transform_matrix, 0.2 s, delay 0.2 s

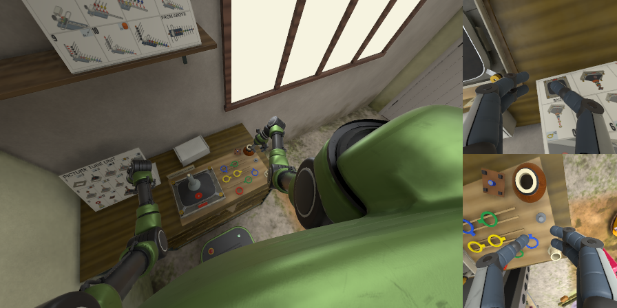R 524 -438 954, 0 0 -100, -17 -98 0, 34, tips 0 -26 146, 12 24 147, -12 25 147. L 585 271 961, 0 0 -100, 33 94 0, 34, tips 0 26 146, 12 -25 147, -12 -25 146. Base. Camera 96 -32 1820, 47 -23 -85, -43 -90 0
right matrix: 0.985 -0.175 0.001 0.524 -0.175 -0.985 0.001 -0.438 0.000 -0.001 -1.000 0.954; gripper: 0.034; thumb: 0.000 -0.026 0.146; index: 0.012 0.024 0.147; middle: -0.012 0.025 0.147
left matrix: -0.943 0.333 0.003 0.585 0.333 0.943 0.003 0.271 -0.002 0.004 -1.000 0.961; gripper: 0.034; thumb: 0.000 0.026 0.146; index: 0.012 -0.025 0.147; middle: -0.012 -0.025 0.146
base: 0.000 0.000 0.000

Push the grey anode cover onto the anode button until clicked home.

right matrix: 0.982 -0.188 0.004 0.523 -0.188 -0.982 -0.002 -0.445 0.004 0.001 -1.000 0.955; thumb: 0.000 -0.027 0.146; middle: -0.012 0.025 0.146
left matrix: -0.943 0.333 0.003 0.585 0.333 0.943 0.002 0.272 -0.002 0.003 -1.000 0.961; gripper: 0.035; thumb: 0.000 0.027 0.146; index: 0.012 -0.026 0.147
